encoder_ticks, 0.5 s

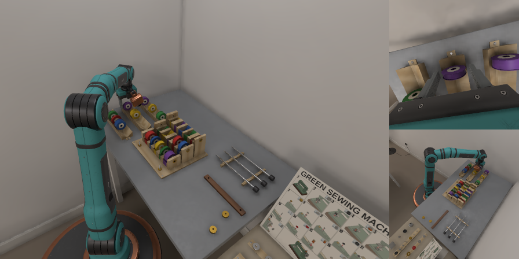R joints -76 8 97 5 68 142, 206 683 52, -5 13 -99, 92 39 0, 70. Camera 246 -585 811, 24 76 -61, 96 -26 6
1178,2139,3150,2106,2826,3662,70

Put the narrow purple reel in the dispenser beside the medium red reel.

1178,2137,3136,2106,2844,3663,45
